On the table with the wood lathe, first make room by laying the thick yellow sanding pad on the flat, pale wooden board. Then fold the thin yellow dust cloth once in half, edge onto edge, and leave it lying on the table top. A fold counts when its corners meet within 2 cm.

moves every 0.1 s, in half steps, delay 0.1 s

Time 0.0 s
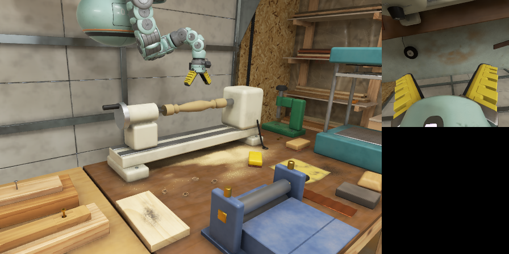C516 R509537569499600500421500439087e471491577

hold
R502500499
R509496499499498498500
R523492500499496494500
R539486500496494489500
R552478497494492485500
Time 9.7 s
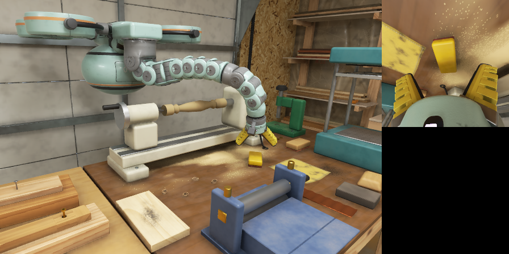C516 R564581481515597521403509524087e523513487

R503556510502504496500
R501552506501502495500
R502538503
R500526500498500497500
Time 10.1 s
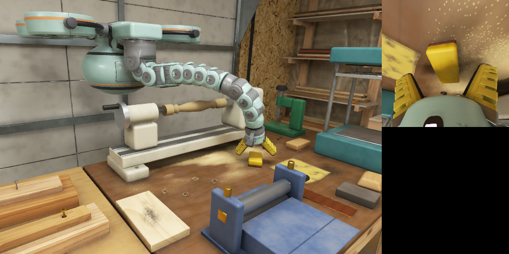C516 R565591483518596522404511527087e523521487

R500516500499500498500
hold
hold
hold
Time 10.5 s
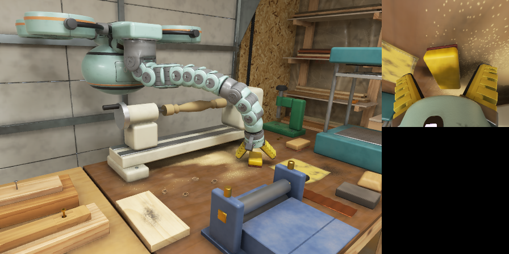C516 R565595483519596522405513527087e523524487

R498500501500500500460
R498500501500500500460
R500500500500500500460
hold
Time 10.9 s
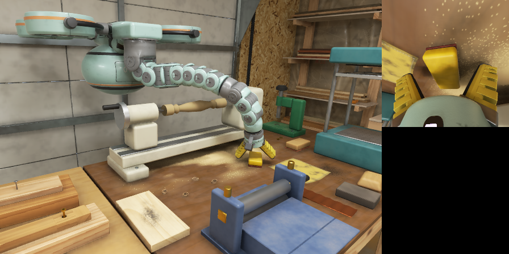C516 R565595483519596522405513527085e523524487

R500502500500500500460
R500500500500500500462
hold
hold
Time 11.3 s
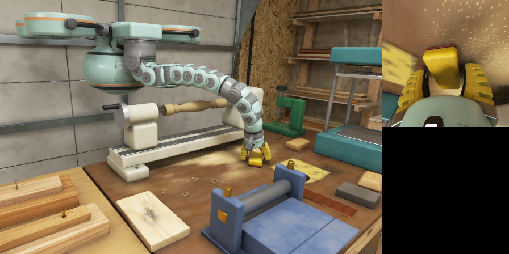C516 R565595483519596522405513527057e523524487

hold
hold
R500502500
hold
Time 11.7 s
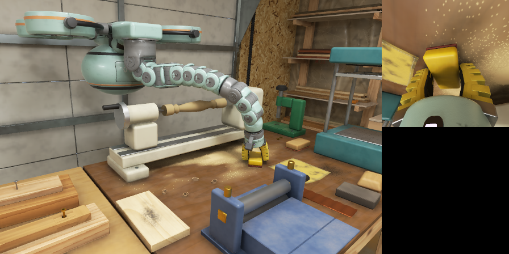C516 R565595483519596522405513527047e523524487

hold
hold
R500482500501500502500
R500460500502500503500
R502446499502500503490
